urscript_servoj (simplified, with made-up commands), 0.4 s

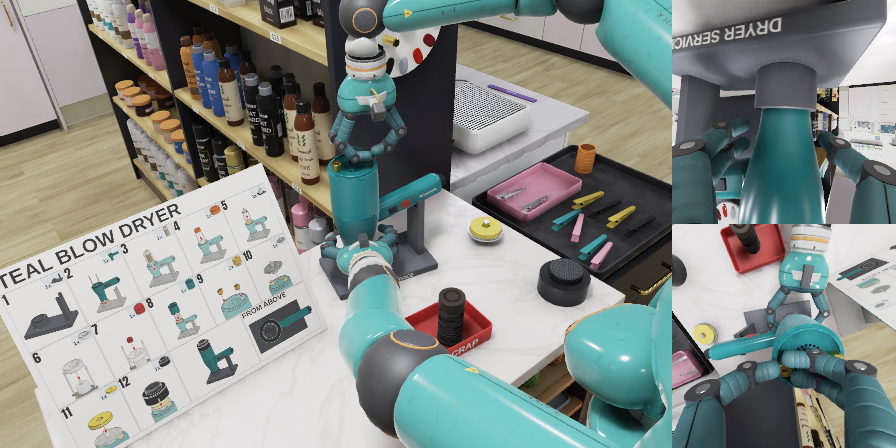R joints 113 69 -102 75 -67 83 165, 550 -330 249, 2 0 -100, 76 65 2, 5, tips 0 -12 130, 12 6 129, -12 13 132. L joints 92 -3 -103 44 -39 -10 52, 571 -312 85, 50 -80 -34, 85 53 1, 74, tips 0 46 145, 12 -45 147, -12 -45 147. Torso joints 476. Base. Camera 197 410 735, 40 -69 -60, -89 -45 -8
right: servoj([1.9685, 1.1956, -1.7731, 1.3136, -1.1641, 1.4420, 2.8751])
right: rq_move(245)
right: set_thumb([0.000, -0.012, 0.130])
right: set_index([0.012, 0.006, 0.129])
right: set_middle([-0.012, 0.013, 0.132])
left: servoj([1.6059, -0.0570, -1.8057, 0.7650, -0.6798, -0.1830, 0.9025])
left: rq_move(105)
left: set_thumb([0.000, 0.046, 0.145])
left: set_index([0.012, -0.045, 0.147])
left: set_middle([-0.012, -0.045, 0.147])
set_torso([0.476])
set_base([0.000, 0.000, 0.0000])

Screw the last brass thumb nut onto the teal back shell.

right: servoj([1.9041, 1.2156, -1.6707, 1.3232, -1.2159, 1.4793, 2.0279])
right: rq_move(227)
right: set_thumb([0.000, -0.016, 0.130])
right: set_index([0.012, 0.010, 0.129])
right: set_middle([-0.012, 0.017, 0.131])
left: servoj([1.6068, -0.0567, -1.8077, 0.7669, -0.6771, -0.1847, 0.9023])
left: rq_move(104)
left: set_thumb([0.000, 0.047, 0.145])
set_base([0.000, 0.000, 0.0001])
